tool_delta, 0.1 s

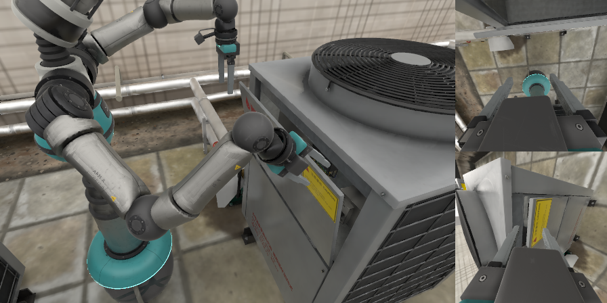R 198 407 428, 68 68 29, -64 74 -22, 50. L -4 379 823, 0 100 0, 33 0 -95, 80. Camera 1422, 0 63 78, 100 -1 0

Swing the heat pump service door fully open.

R518487501494500500500 L500500500500500500500
